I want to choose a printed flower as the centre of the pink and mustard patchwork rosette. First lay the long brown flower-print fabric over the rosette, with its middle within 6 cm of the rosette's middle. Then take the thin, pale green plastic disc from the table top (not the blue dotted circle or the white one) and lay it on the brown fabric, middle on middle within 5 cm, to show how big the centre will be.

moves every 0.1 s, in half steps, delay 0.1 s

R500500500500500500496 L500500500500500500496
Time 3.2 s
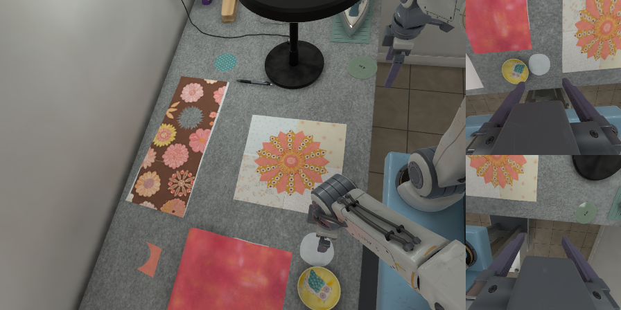C563 R572689392500600500523500597080e581598325 L519701291500600500523500597080e553599239

R492502501 L493502502
R478508506500500503495 L484504508500500503495
R453518514502500504500 L464510517501500506500
R424528522502502507495 L441516530503500510495
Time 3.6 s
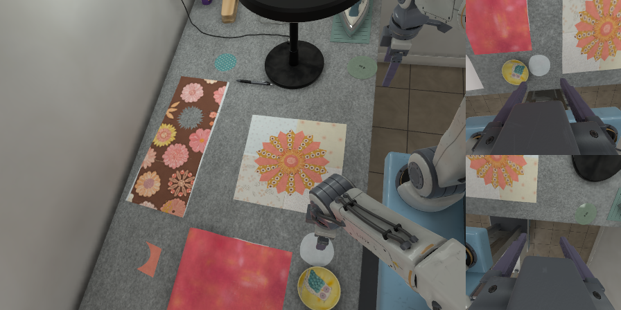C563 R570690393500600500523500597071e581598325 L518702292499600500523500597071e553599239

R398538530503502510500 L420522541503502512500
R377546534503502512496 L403526549505502514496
R366550538505502514500 L395528553505502516500
R361550539505502514495 L390528554505502516495
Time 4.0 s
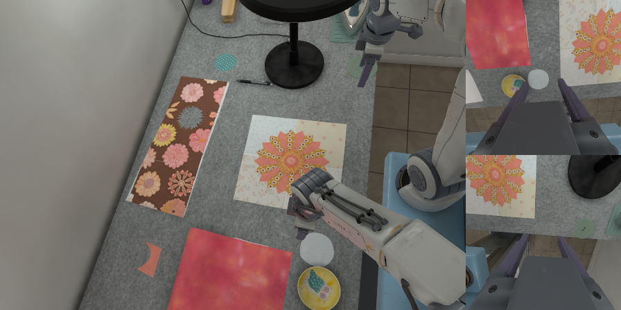C563 R554696397495600502524500597062e578599332 L505705298493600501524500597062e547601246

R360552540503502515500 L390530554505502516500
R360552540503502515496 L390528554506502518496
R360552540503502515500 L390530554506502518500
R358552539506502515497 L391528555506502518497
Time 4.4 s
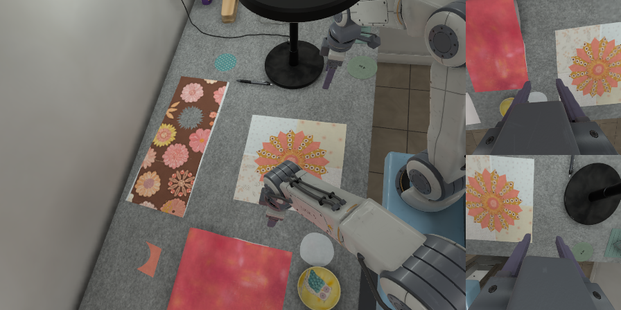C563 R531704403487599503525500597053e569603343 L487710306484599504525500597053e538606255

R358550539506502515500 L389530555505502516500
R358552539506502515500 L389530555505502516500
R360552540503500515500 L390532554505502516500
R360554540503502515500 L391536555505502516500
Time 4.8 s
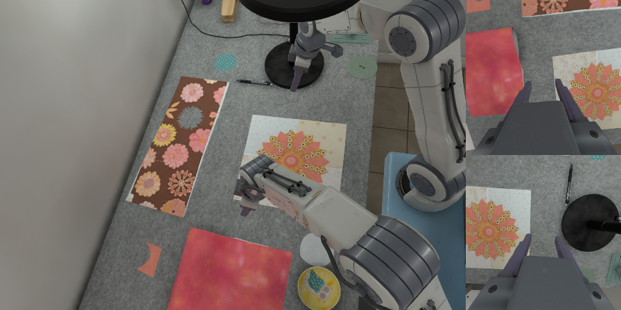C563 R508713409480598506526499597050e558610353 L469715315476597507526500597050e528614263

R362554540505502514500 L393542553505500516500
R362556540505502514500 L393550553505500516500
R362558540505502514500 L393554553505500516500
R362560540505500514500 L393558553505502516500
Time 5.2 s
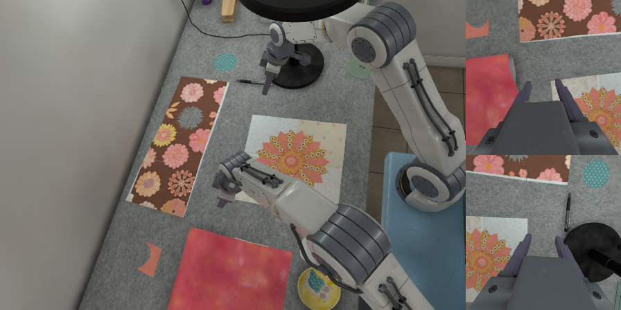C563 R486722415473596508527500596050e546621361 L452722323468594509526500596050e519624271

R364560538505502514500 L394558554505502516500
R364560538505502514500 L394560552505502516500
R369558538503502512500 L398558550506502515500
R376554535503502512500 L403554546505502514500
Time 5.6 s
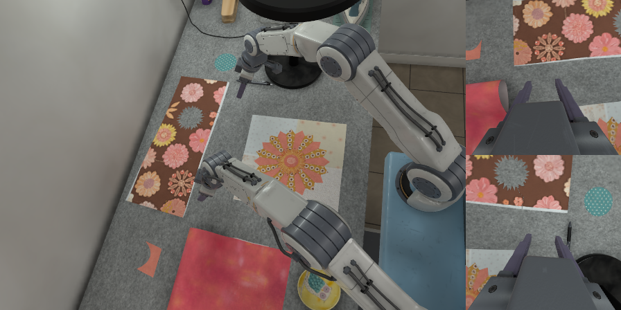C563 R464731421467594510528500596050e533637367 L435731332460591511527500596050e509640277

R398544530503500510500 L418544540503502512500
R423532521504500508500 L440532532503502510500
R453520514 L462520519
R477510507 L481508508502500504500
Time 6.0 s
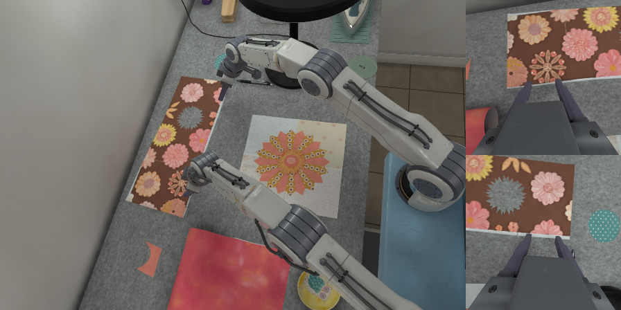C563 R448738425462592511528500596050e524656371 L422738338455588513528500596050e503659281

R490504503500500503500
L499500502
hold
hold
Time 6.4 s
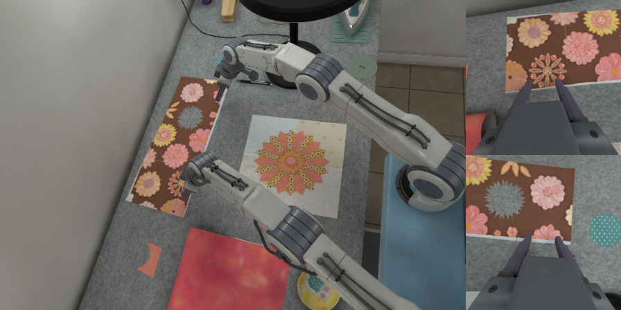C563 R446739426461591511528500596050e523661371 L420739338453587514528500596050e502663282

R500510500 L500512500
R499522502 L500522500
R499532502 L500534500
R499532502 L500534500
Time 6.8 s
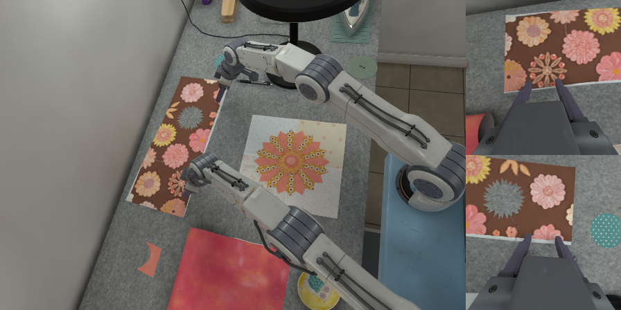C563 R446741426461591511528500596050e523661371 L420741338454587514528500596050e502664282

R499524502 L500524500
L500514500
hold
hold
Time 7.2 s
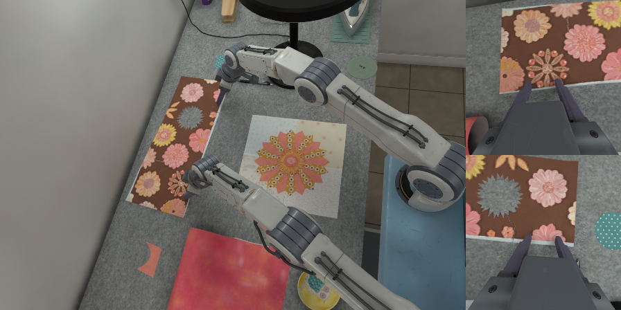C563 R446745426461591511528500596050e522665372 L420745338453587514528500596050e501666282

hold
R500502500 L500502500
R500504500 L497504500
R498506499500500500487 L496506502500500500487
R497506498 L496508505
R495508494500500500490 L499508507500500500490
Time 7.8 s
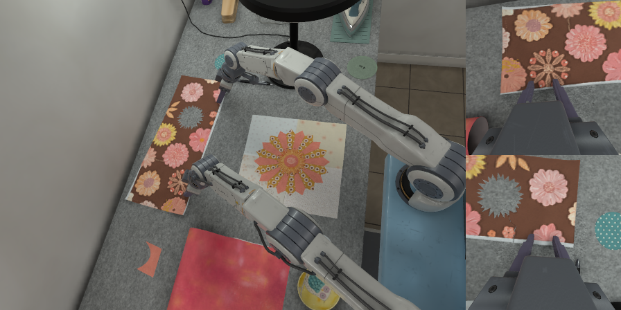C563 R446745426461591512528500596038e522665372 L420745339453587514528500596037e501667282

R494510488500500500490 L503508512500500500490
R494510485500500500490 L505510514500500500490
R494510482500500500490 L505510516501500498490
R494510482498500499490 L506510518501500498490
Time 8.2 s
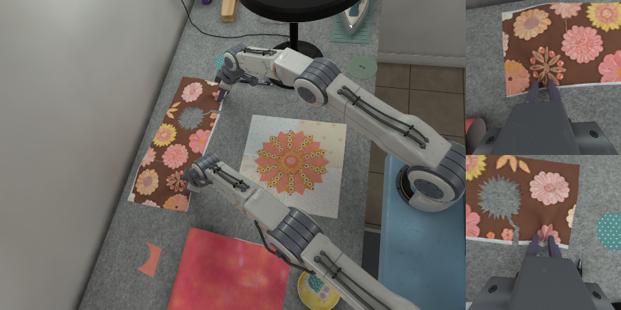C563 R445745425460591512528500596017e522664371 L420745340453587514528500596018e501669283

R493510479498500499491 L506510518501500498491
R495510484 L508512516498502499495
R495510484498500499495 L506512515
hold
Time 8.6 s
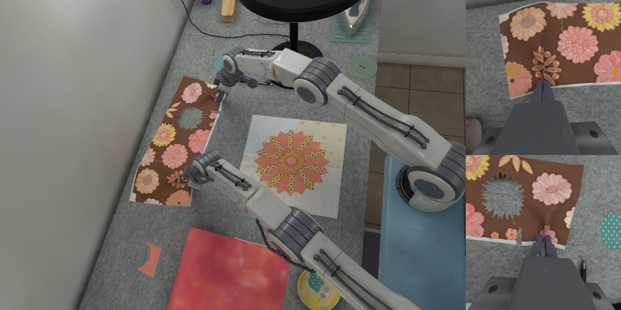C563 R444745423460591512528499596002e521663370 L420745342453587514528500596002e502672284

L505512506
R499510492 L505512506501500498500
L505512504
hold
hold
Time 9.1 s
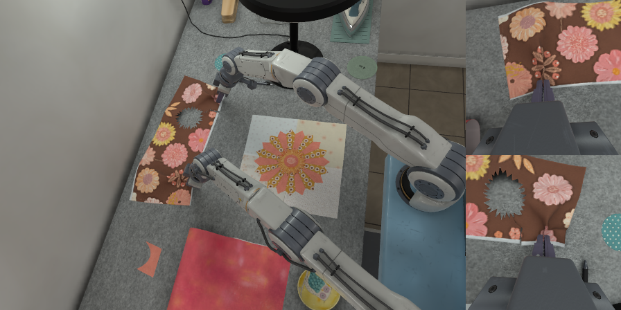C563 R444745422460591513529499596002e521662370 L420745343452587513528500596002e502674285

hold
R503496492 L509498502
R509478492 L514478498
R519444489 L524444496
